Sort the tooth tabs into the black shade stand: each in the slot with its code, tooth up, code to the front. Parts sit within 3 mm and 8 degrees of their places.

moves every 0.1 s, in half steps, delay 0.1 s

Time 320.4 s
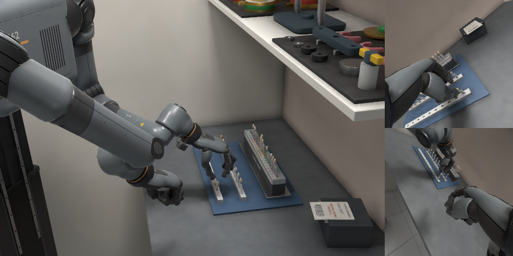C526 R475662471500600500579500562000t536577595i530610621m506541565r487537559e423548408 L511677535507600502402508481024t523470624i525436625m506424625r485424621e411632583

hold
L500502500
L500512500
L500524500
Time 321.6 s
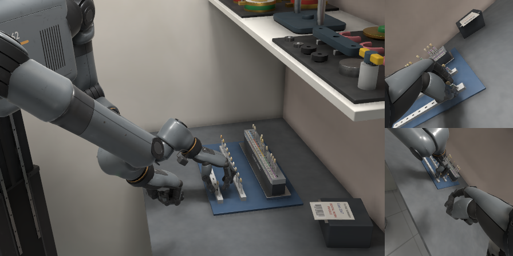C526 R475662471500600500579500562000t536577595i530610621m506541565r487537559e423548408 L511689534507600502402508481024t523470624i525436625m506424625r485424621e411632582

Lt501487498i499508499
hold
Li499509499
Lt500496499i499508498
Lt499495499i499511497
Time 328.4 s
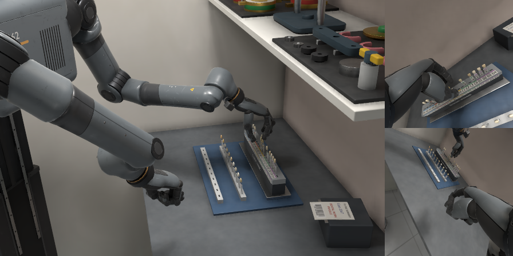C526 R475662471500600500579500562000t536577595i530610621m506541565r487537559e423548408 L543664569508600501402508480024t523471624i525436625m506424625r485424621e433627591

L446518586e434482550
L447526584
L447530582
L447534580500500502500
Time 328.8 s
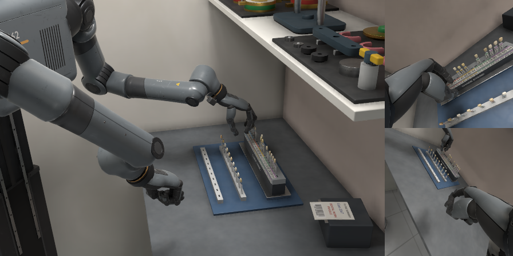C526 R475662471500600500579500562000t536577595i530610621m506541565r487537559e423548408 L531668587508600501402508480024t523471624i525436625m506424625r485424621e418624602

L449536580
L452534577
L463526558
L473518540
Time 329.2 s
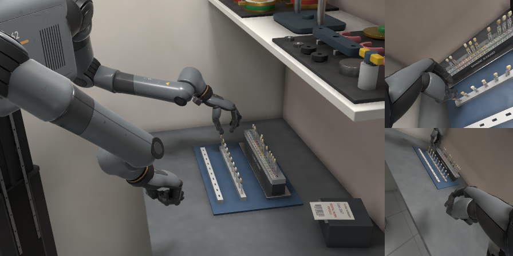C526 R475662471500600500579500562000t536577595i530610621m506541565r487537559e423548408 L520675604507600502402507480024t523471624i525436625m506424625r485424621e406619608

L486508521
hold
hold
hold
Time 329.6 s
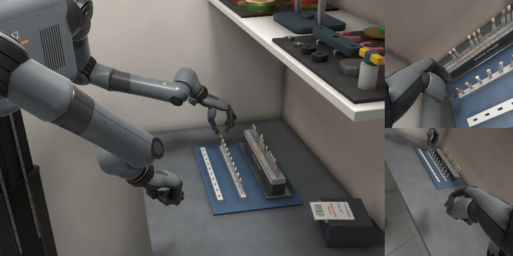C526 R475662471500600500579500562000t536577595i530610621m506541565r487537559e423548408 L518677608507600502402507480024t523471624i525436625m506424625r485424621e402617609

hold
L500512500
L500526498
L502538498
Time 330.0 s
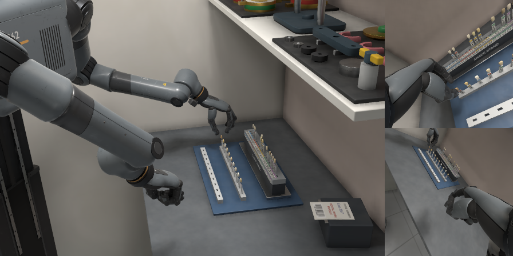C526 R475662471500600500579500562000t536577595i530610621m506541565r487537559e423548408 L518679608507600502402507480024t523471624i525436625m506424625r485424621e403618609

L502542500
L500538500
L500528500
L498516500
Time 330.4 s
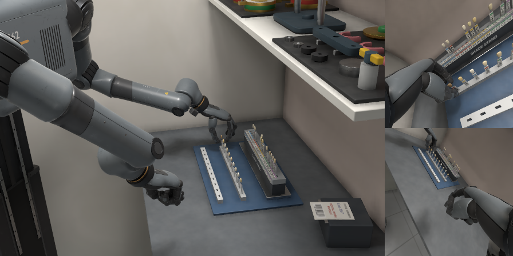C526 R475662471500600500579500562000t536577595i530610621m506541565r487537559e423548408 L518687608507600502402507480024t523471624i525436625m506424625r485424621e404620606

hold
L500500500500502500500
hold
hold
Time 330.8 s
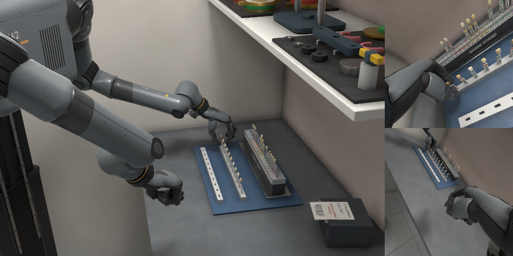C526 R475662471500600500579500562000t536577595i530610621m506541565r487537559e423548408 L518688608507600502402507481024t523471624i525436625m506424625r485424621e404621605

Lt500490499i499507500
Lt501486498i499509499
Li499511497
Li499508497
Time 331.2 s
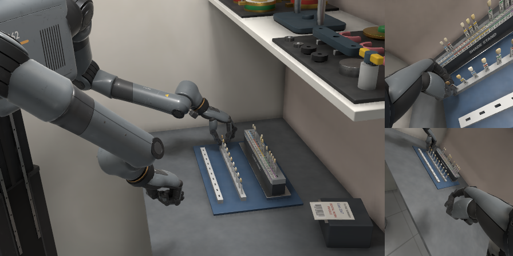C526 R475662471500600500579500562000t536577595i530610621m506541565r487537559e423548408 L518688608507600502402507481011t524461623i524443625m506424625r485424621e404621605

Lt500495498i499509496
Lt500492497i499513495
Lt500489496i499513494
Lt500487495i499513494
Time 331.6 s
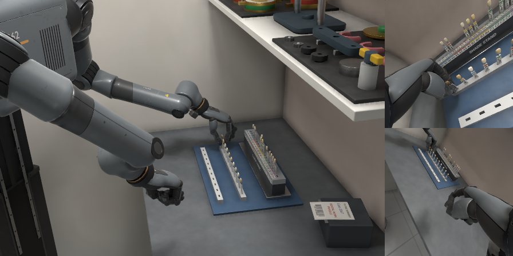C526 R475662471500600500579500562000t536577595i530610621m506541565r487537559e423548408 L518688608507600502402507481009t524460623i524446623m506424625r485424621e404621605

Lt501485494
Lt502483493i499513494
hold
hold
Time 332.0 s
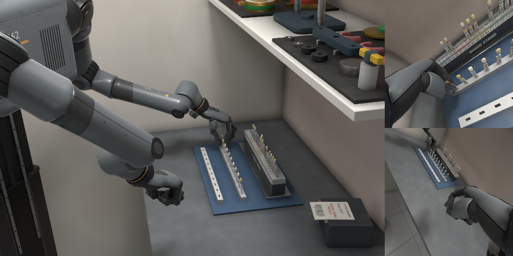C526 R475662471500600500579500562000t536577595i530610621m506541565r487537559e423548408 L518688608507600502402507481008t523459623i524446623m506424625r485424621e404621605

L500480500
L498456500
L498430500
L503410495
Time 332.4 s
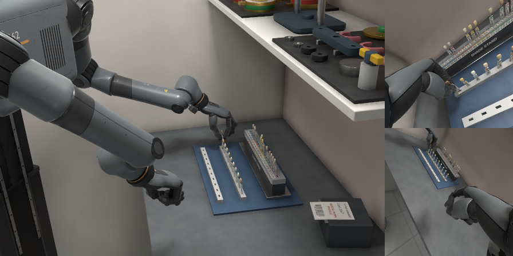C526 R475662471500600500579500562000t536577595i530610621m506541565r487537559e423548408 L518682608507600502402507481008t523459623i524446623m506424625r485424621e403619607

L518412476e511484524
L534426455e535498511
L550458435e555516491
L562484422e568526474
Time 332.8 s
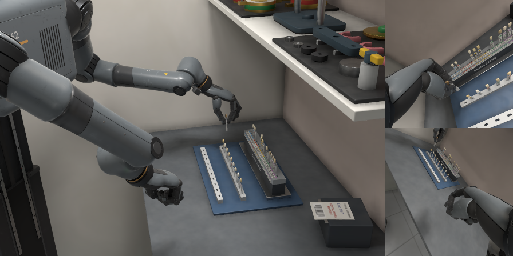C526 R475662471500600500579500562000t536577595i530610621m506541565r487537559e423548408 L523665601507600502402507481008t523459623i524446623m506424625r485424621e406617611

L570498423e579526466
L575500434e581520465
L570502462e572510473
L561504488e560502482
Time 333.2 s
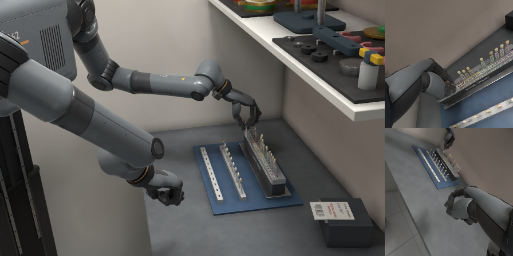C526 R475662471500600500579500562000t536577595i530610621m506541565r487537559e423548408 L538664586507600502402507481008t523459623i524446623m506424625r485424621e422622605

L547514503e542500487
L534522505e528500488
L517524503e515502491
L504518501e503502495
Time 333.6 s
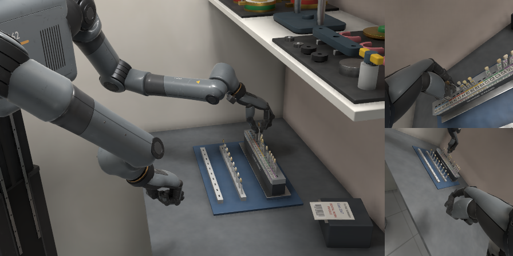C526 R475662471500600500579500562000t536577595i530610621m506541565r487537559e423548408 L548668586506600502402506481008t523459623i524446623m506424625r485424621e433622601

L498510500e498502498
hold
hold
L500500500
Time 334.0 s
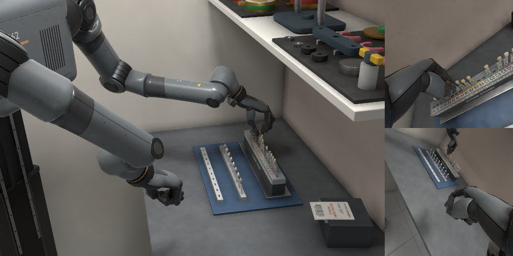C526 R475662471500600500579500562000t536577595i530610621m506541565r487537559e423548408 L548670586507600502402507481008t523459623i524446623m506424625r485424621e433622600

hold
L500504500
L498508498
L498510498
L498512500500498500500
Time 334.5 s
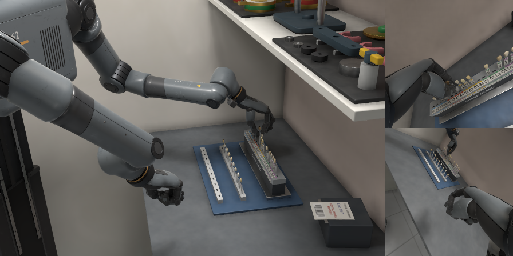C526 R475662471500600500579500562000t536577595i530610621m506541565r487537559e423548408 L548671586507600501402507481008t523459623i524446623m506424625r485424621e433622600

L500512500
L500512500
L500510500
L500510500
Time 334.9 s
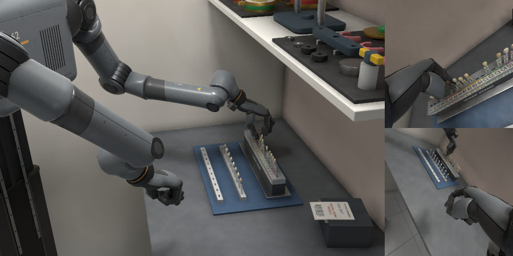C526 R475662471500600500579500562000t536577595i530610621m506541565r487537559e423548408 L548673586507600502402507480008t523459623i524446623m506424625r485424621e433623599

L500510500
L500512500
L500510500
hold
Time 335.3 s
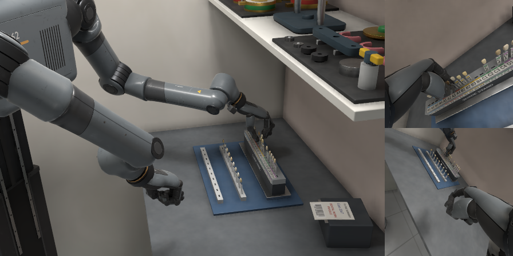C526 R475662471500600500579500562000t536577595i530610621m506541565r487537559e423548408 L548676586507600501402507480008t523459623i524446623m506424625r485424621e433623599

hold
Lt500507501i501494501
Lt501514500i501494500
Lt503512499i501494500
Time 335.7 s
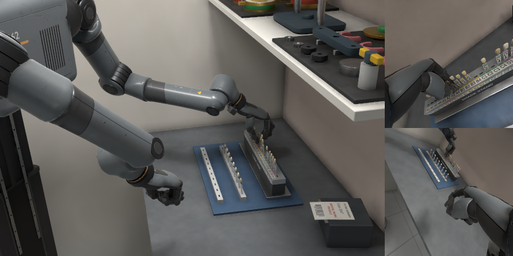C526 R475662471500600500579500562000t536577595i530610621m506541565r487537559e423548408 L548676586507600502402507480011t523462623i524444624m506424625r485424621e433623598

Lt501511500i501494500
Lt499502501i500495501
Lt498499501
Lt499497501
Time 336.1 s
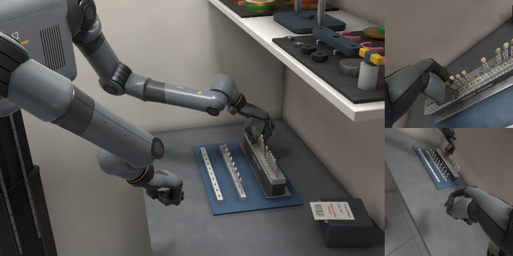C526 R475662471500600500579500562000t536577595i530610621m506541565r487537559e423548408 L548676586507600502402507480026t524473623i525436624m506424625r485424621e433623598

hold
hold
hold
L500478500
L496456501
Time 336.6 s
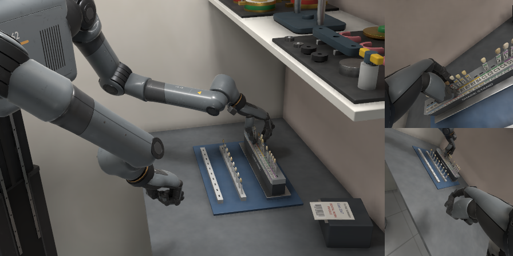C526 R475662471500600500579500562000t536577595i530610621m506541565r487537559e423548408 L548676586507600502402507480024t524471624i525436624m506424625r485424621e433623598

L478442511
L455444521
L429474535
L413514542
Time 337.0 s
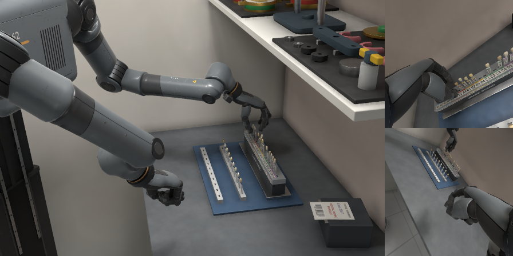C526 R475662471500600500579500562000t536577595i530610621m506541565r487537559e423548408 L543666588507600502402507480024t524471624i525436624m506424625r485424621e428622603

L411544542e413488522
L418556541498500502500e419488514
L439550531e440492504
L459536520
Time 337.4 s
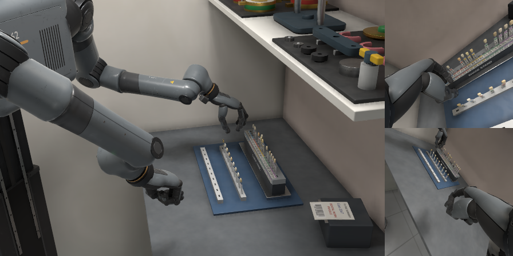C526 R475662471500600500579500562000t536577595i530610621m506541565r487537559e423548408 L525672597507600501402507480024t524471624i525436624m506424625r485424621e410620608

L482516510
L495506503
hold
hold
L500510498
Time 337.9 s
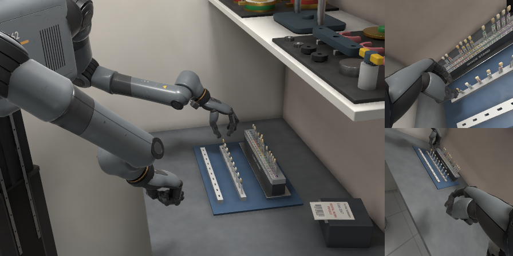C526 R475662471500600500579500562000t536577595i530610621m506541565r487537559e423548408 L519677600506600501402506480024t524471624i525436624m506424625r485424621e404619608

L500524498
L500536500
L500542500
L500538500
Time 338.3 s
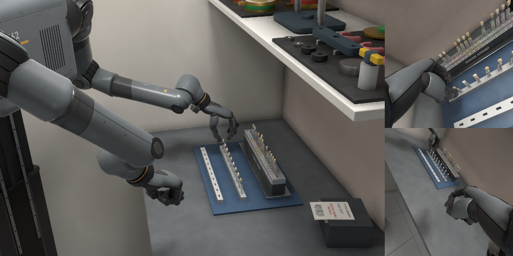C526 R475662471500600500579500562000t536577595i530610621m506541565r487537559e423548408 L519682600506600501402506480024t524471624i525436624m506424625r485424621e405620606

L500530500
L500516500
hold
hold
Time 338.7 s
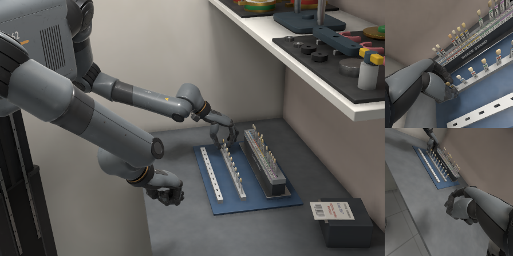C526 R475662471500600500579500562000t536577595i530610621m506541565r487537559e423548408 L519688600506600501402506480024t524471624i525436624m506424625r485424621e406622604

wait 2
Lt500486498i499507500
hold
Li499509499
Li499509497
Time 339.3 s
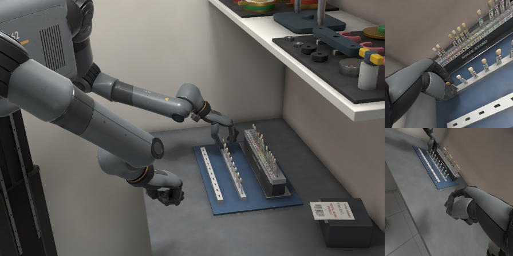C526 R475662471500600500579500562000t536577595i530610621m506541565r487537559e423548408 L519688600506600501402506480012t524461623i525441625m506424625r485424621e406622604

Lt500497500i499512496
Lt501494499i499513495
Lt501491497i499513494
Lt502489496i499513494
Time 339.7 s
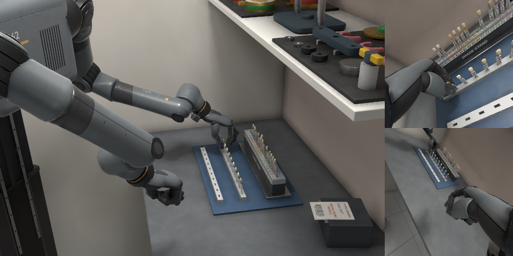C526 R475662471500600500579500562000t536577595i530610621m506541565r487537559e423548408 L519688600506600501402506480009t523461624i524446624m506424625r485424621e406622604

hold
hold
L500482500
L500460500
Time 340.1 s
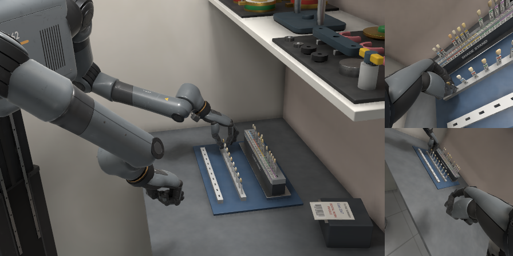C526 R475662471500600500579500562000t536577595i530610621m506541565r487537559e423548408 L519688600506600501402506480008t524460624i524447623m506424625r485424621e406622604

L500434500
L501416496
L510412480
L523422461e527494515
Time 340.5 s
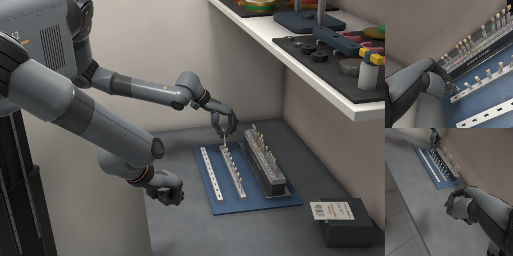C526 R475662471500600500579500562000t536577595i530610621m506541565r487537559e423548408 L519678600506600501402506480008t524460624i524447623m506424625r485424621e404619608

L536452438
L548482423
L555496416
L555500416
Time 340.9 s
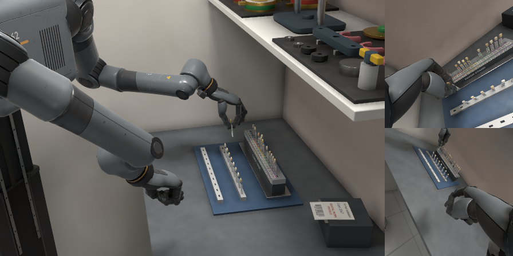C526 R475662471500600500579500562000t536577595i530610621m506541565r487537559e423548408 L527664588506600501402506480008t524460624i524447623m506424625r485424621e413621606

L558500423
L563498438
L562500465
L557504491
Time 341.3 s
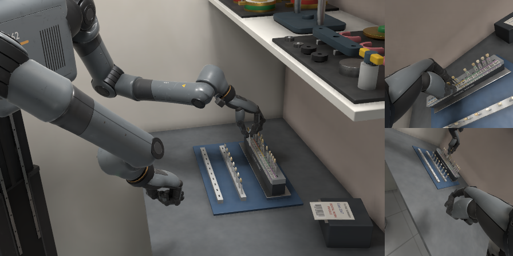C526 R475662471500600500579500562000t536577595i530610621m506541565r487537559e423548408 L539664571506600501402506480008t524460624i524447623m506424625r485424621e429625597

L545514503
L532522506
L515524503
L504518501
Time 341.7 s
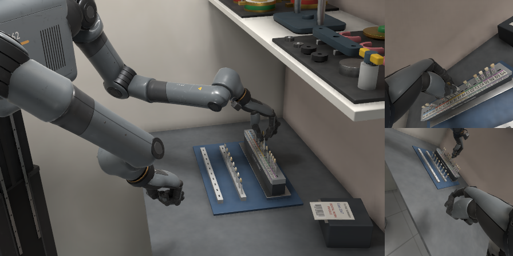C526 R475662471500600500579500561000t536577595i530610621m506541565r487537559e423548408 L550667570505600501402506480008t524460624i524447623m506424625r485424621e438625593

L498510500
hold
hold
L500500500
